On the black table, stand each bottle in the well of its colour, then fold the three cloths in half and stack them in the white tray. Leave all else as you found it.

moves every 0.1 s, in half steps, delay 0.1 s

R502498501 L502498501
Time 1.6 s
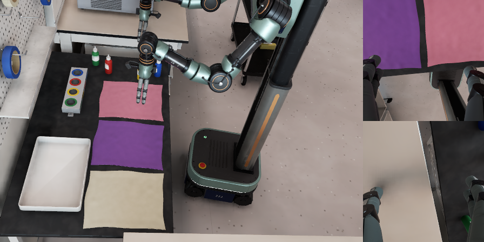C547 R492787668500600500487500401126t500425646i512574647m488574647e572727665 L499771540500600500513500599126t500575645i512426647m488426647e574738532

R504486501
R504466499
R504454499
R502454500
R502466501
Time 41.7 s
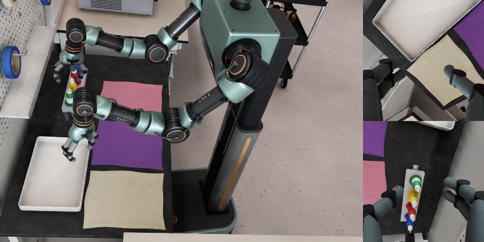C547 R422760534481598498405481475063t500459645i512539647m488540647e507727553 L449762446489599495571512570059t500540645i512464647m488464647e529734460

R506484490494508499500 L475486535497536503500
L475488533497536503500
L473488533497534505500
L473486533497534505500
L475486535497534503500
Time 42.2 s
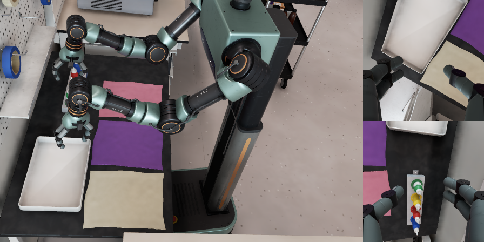C547 R423756531481598494403480483063t500459645i512539647m488540647e507727552 L441759454484599497589516544064t500541645i512460647m488460647e524731466

L477488532495534503500
L482490527497528503500
L486492520499520502500
L494494510
L501496504500504502500
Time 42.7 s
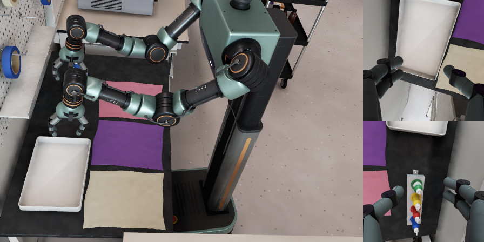C547 R423756531481598494403480483063t500459645i512539647m488540647e507727552 L435757462481598498596519518064t500541645i512460647m488460647e521727470

hold
hold
hold
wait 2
L504498501
hold
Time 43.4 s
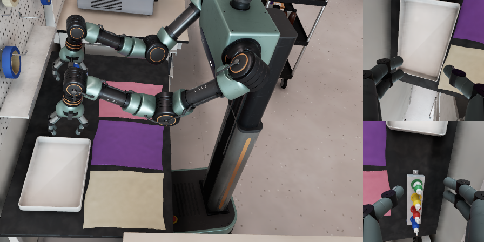C547 R423756531481598494403480483063t500459645i512539647m488540647e507727552 L435756462480598499597520516064t500541645i512460647m488460647e521727470

hold
hold
B497501499
B489504496
B477509491
B464514486
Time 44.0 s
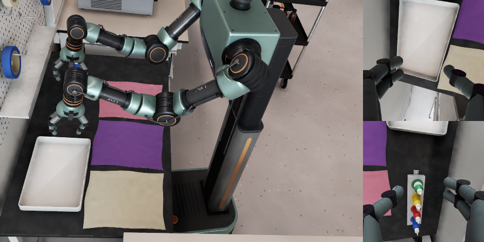C547 R424757532481598494403480484063t500459645i512539647m488540647e509727552 L435757463480598499597520516064t500541645i512460647m488460647e523727470

B453518482
B445522479
B442524477
B440525476
B441524477
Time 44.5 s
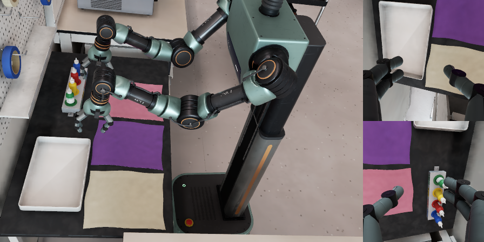C547 R452756537480598496403480490063t500459645i512539647m488540647e537727551 L459756467480598500597520510064t500541645i512460647m488460647e545727469

B443523478
B450520480
B459517483
B468513487
B480508492
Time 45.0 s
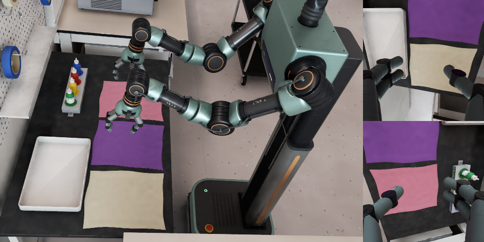C547 R483756539480598497402480497063t500459645i512539647m488540647e568727548 L484756469480598502598520502064t500541645i512460647m488460647e570727465

hold
hold
hold
hold
hold
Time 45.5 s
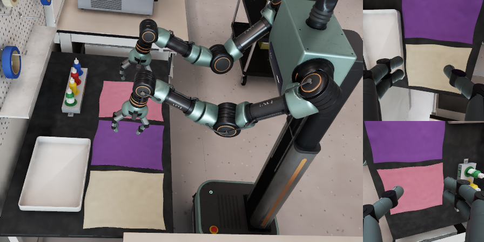C547 R487757540480598498402480499063t500459645i512539647m488540647e574727547 L487757470480598502598520501064t500541645i512460647m488460647e574727463

hold
hold
L502498500
hold
hold
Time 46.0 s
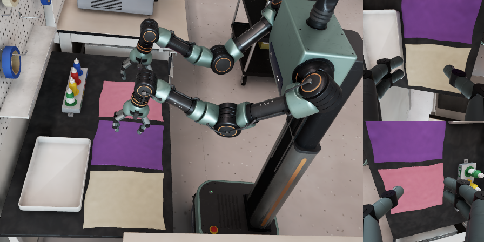C547 R488756540480598498402480499063t500459645i512539647m488540647e574727547 L489756470480598502598520501064t500541645i512460647m488460647e575727464

hold
R504500499 L504500499
R506512499e496512501 L506512501e498512499
R504526499e496528501 L504526501e496528499
R502540501e496540501 L502540500e496540499
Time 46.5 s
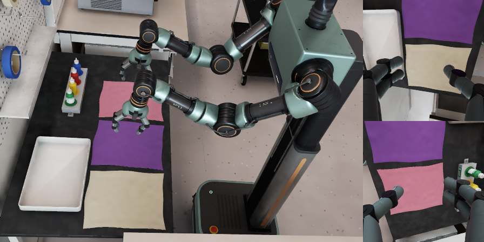C547 R488758540480598498402480499063t500459645i512539647m488540647e574728547 L488757470480598502598520501064t500541645i512460647m488460647e575728464

R500548500e499542502 L500548500e497542497
R502552500e500544502 L502552500e500544498
R504548499e499544502 L502546500e498542499
R504544501e497542503 L502542500e498542499
R502540501e497540503 L502540501e498540499
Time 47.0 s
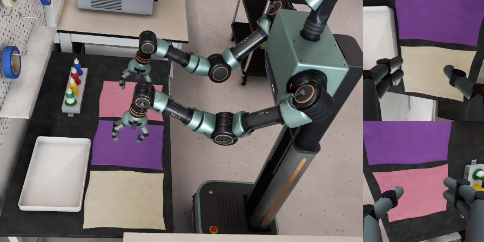C547 R487771540480598498402480499063t500459645i512539647m488540647e574740547 L488770470480598502598520501064t500541645i512460647m488460647e575740464

R502540501e496540501 L504540501e498540499
R502538500e496540501 L502538500e496540499
R502540500e496540501 L502540500e498540499
R502540500e496540501 L502542500e498540499
R502540500e496540501 L504540499e498540499
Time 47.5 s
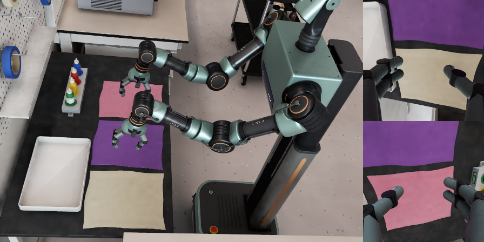C547 R488782540480598498402480499063t500459645i512539647m488540647e574751547 L488781470480598502598520501064t500541645i512460647m488460647e575751464

R502536500e496540501 L502536501e496540499
R502528500e494538499 L502528501e494538499
R504514499e494524501 L502514500e494522499
L502502500
hold
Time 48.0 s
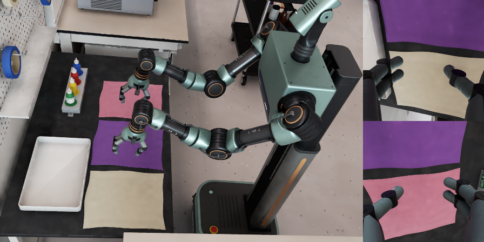C547 R488791540480598498402480499063t500459645i512539647m488540647e574761547 L488790470480598502598520501064t500541645i512460647m488460647e574761464

hold
R502500501
hold
R501512496500500498500 L501512506500500498500
R503532485501500494500 L502532516499500494500
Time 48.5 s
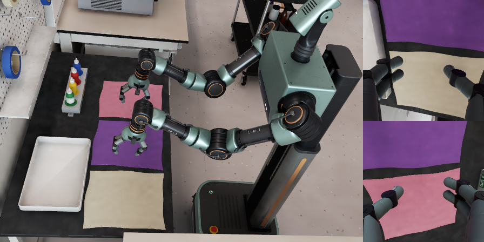C547 R488790540480598498402480499063t500459645i512539647m488540647e574761547 L488790470480598502598520501064t500541645i512460647m488460647e574761464

R502556473501502487500 L501556531499500488500
R502576465502502483500 L500576543498502482500
R501584463504502481500 L499586548498502482500
R501584463502502483500 L500584545498500484500
R501566471501502487500 L502566534499500488500
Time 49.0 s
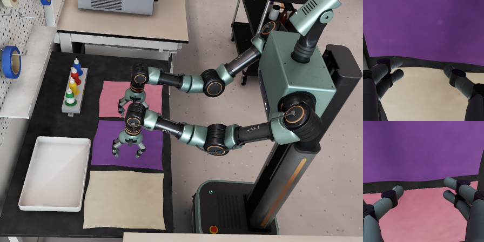C547 R488806533492600499400492500063t500459645i512539647m488540647e571757545 L488806478492600501600508500064t500541645i512460647m488460647e571757466

R504546483501500494500 L503544520500500492500
R504526493500500498500 L504526507
R505522497 L505522503
R504512499500500500500 L504514501
R502504501
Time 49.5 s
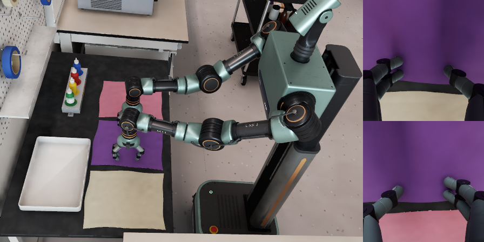C547 R488818528499600500400499501063t500459645i512539647m488540647e567752545 L488818483499600500600501500064t500541645i512460647m488460647e567751467

R502502501
Rt500499500
hold
R502504501 L502504500
Rm500501500 L502506500
R504506501 L504508499
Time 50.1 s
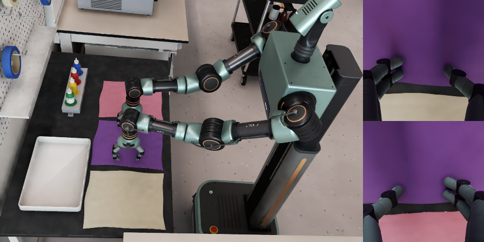C547 R488819528499600500400499501063t500459645i512539647m488539647e566751545 L488819483498600500600502500064t500541645i512460646m488460646e567751467

hold
hold
R504506501t500505501i500495500m500495500 L504506499t500495500i500505500m500505500
R506506501t500512500i500488500m500488500 L506506499t500488500i500512500m500512500
Ri500488500
Rt500499500i500488500m500488500 L506506499t500488500i500512500m500512500
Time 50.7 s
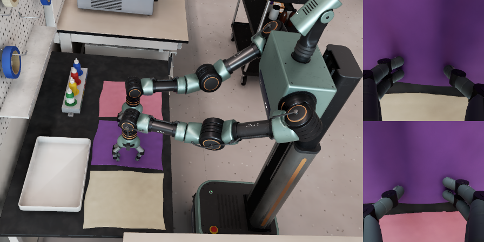C547 R488819528499600500400499501058t500461646i512536647m488537647e566751545 L488819483498600500600502500060t500540645i512464647m488462646e567751467

Rt500497500i500488500m500488500 Lt500488500i500512500m500512500
Ri500488500m500487500 Lt500488500i500512500m500512500
Rt500499500i500488500m500490500 Lt500487500i500512500m500509500
Rt500504499i500499499m500496498 Lt500487499i500511500m500500499
Rt500513498i500496498m500491497 Lt500486499i500506500
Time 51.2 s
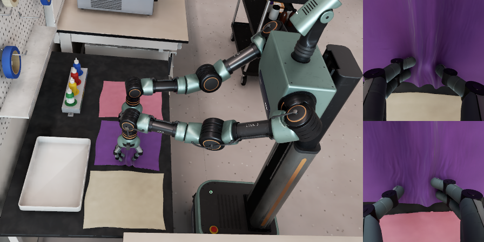C547 R488818528498600500400498500045t500460646i512518647m488527648e566752545 L488818483498600500600502500032t500527646i512481647m488473647e567751467

Rt500519497i500492496m500487496 Lt500494499i500501499m500503499
R502506501t500519497i500490497m500488497 Lt500492497i500505498m500510499
Rt500515496i500490497m500490497 Lt500487494i500510496m500515497
Rt500512497i500492498m500491498 Lt500483493i500512495m500514496
Rt500510498i500493499m500493499 Lm500511497
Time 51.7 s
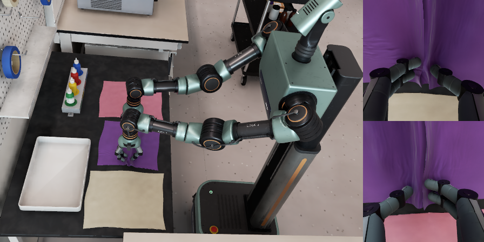C547 R489819528499600500400499500017t500477643i512508643m488513643e567752545 L489819483499600500600501500014t500516644i512490645m488480646e567751467

Rt500508499m500494500 Lt500492497i500507498m500508498
Rt500507499i500495500m500495500 Lt500494498i500507498m500506499
Rt500506499i500494499m500495499 Lt500494498i500508498
Rt500506499i500493499m500495499 Lt500493498m500504499
Rt500507498i500493498m500495499 Li500509497m500505499
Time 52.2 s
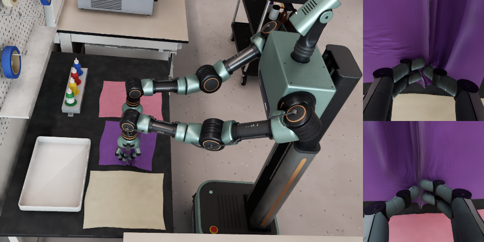C547 R488819528499600500400499501000t500486642i512502643m488504643e567752545 L488819483498600500600502500000t500509642i512494644m488490643e567752467

R504494501t500505499i500494499m500496500 L506496501t500494498i500508498m500503500
R504480501t500504499m500497500 L506482501t500495498i500507498
R504464501 L504464499t500496499m500502500
R504452501t500504499i500495499 L504452499i500506498
R504452501 L504452499
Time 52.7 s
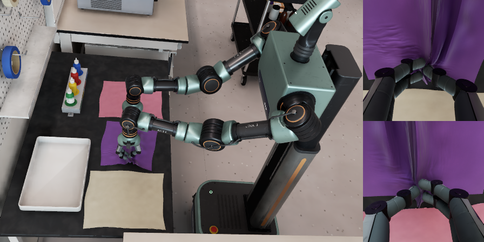C547 R488815529499600500400499501000t500486643i512500644m488504644e568753544 L488815483499600500600501500000t500508643i512495645m488492644e568752467

R502456501t500504499 L504456499
R502468500 L504466499t500496499i500506498
R502482500 L502482500
Rm500497500 L502494500
R502496501
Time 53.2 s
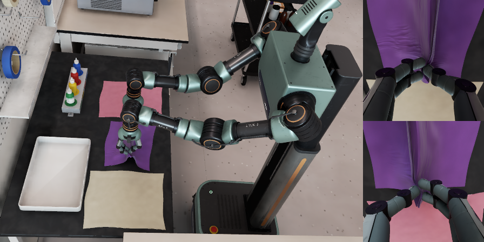C547 R489807528499600500400499500000t500486643i512500645m488503644e568753543 L489807483499600500600501500000t500508643i512495646m488492644e568752468

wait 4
L503498497
hold
hold
hold
R502484501495500505500 L502484500503500505500
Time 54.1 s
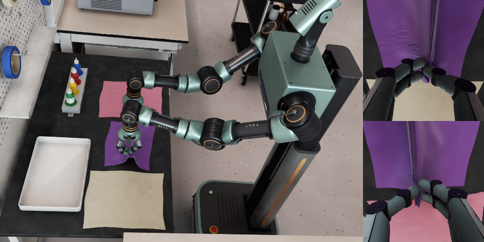C547 R488807529499600500400499501000t500486644i512500645m488503645e568753543 L489807483499600500600501500000t500508643i512495646m488492644e568752468

R502468501491500513500 L502468500509500510500
R505450503486502518500 L504450499516500517500
R505438503483502523500 L503440497522500522500
R503436503483502523500 L501438496522500524500
R497438503483502525500 L497436497521500526500
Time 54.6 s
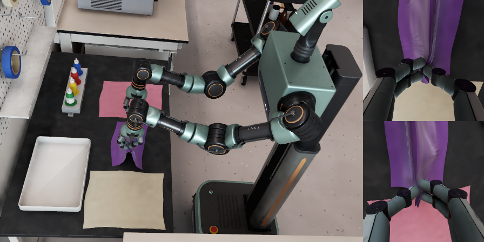C547 R488796529485598489401485503000t500486644i512500645m488503645e573759544 L488796483485598513599515501000t500508643i512495646m488492644e573758468

R490440502483502525500 L491440498517498527500
R486442501484504526500 L485444499514496525500
R482444500486506528500 L479446499513496528500
R478448501488506528500 L477448499513496528500
R473450500490506527500 L473452500513494528500
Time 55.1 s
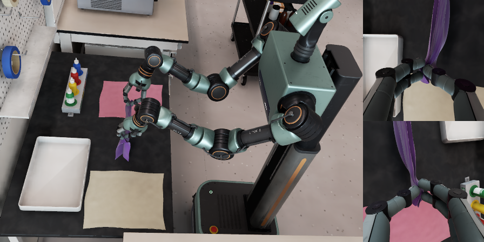C547 R484781529462589477408463510000t500486644i512500645m488503645e578763545 L484781483462589525592538507000t500508643i512495646m488492644e578763466

R471452501492506527500 L471454499511494528500
R478462501493504522500 L477462499509494522500
R486472501494502518500 L485472499506496517500
R492484502 L492484500
hold
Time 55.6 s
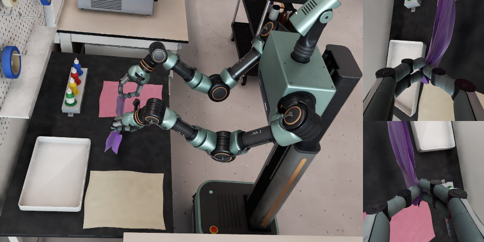C547 R477771529444579473417447516000t500486643i512500645m488503645e579765546 L477772483444577530583554515000t500508643i512495646m488492644e579765464

hold
hold
hold
hold
B504504500
